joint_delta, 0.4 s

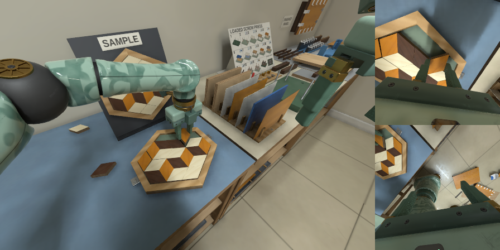R joints 151 59 -94 121 -103 136 -165, 379 -257 280, 0 0 -100, 0 -100 0, 110. L joints 117 1 -108 67 135 -94 124, 582 -19 47, 0 2 -100, 54 -84 -2, 37. Torso joints 183. Base. Camera 223 -6 419, 73 -5 -68, -7 -100 0

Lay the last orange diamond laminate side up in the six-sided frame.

L497507496527487515512463 B500500500
